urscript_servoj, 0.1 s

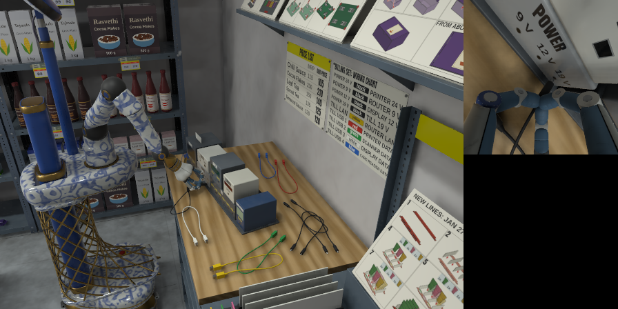R joints 72 40 24 126 127 19 -114, 449 -297 882, 65 -8 -76, 27 -91 32, 0, tips 0 -9 133, 5 3 131, -8 6 134. Torso joints 564. Base. Camera 0 -1678 1790, 36 81 -46, 91 -41 -2
servoj([1.2533, 0.6950, 0.4191, 2.2050, 2.2161, 0.3251, -1.9946])
rq_move(255)
set_thumb([0.000, -0.009, 0.133])
set_index([0.005, 0.003, 0.131])
set_middle([-0.008, 0.006, 0.134])
set_torso([0.564])
set_base([0.000, 0.000, 0.0000])

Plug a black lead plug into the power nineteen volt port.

servoj([1.2384, 0.6920, 0.3961, 2.2227, 2.2474, 0.3749, -2.0163])
rq_move(251)
set_thumb([0.000, 0.004, 0.123])
set_index([-0.010, -0.005, 0.118])
set_middle([0.010, -0.006, 0.117])
set_base([0.000, 0.000, 0.0006])
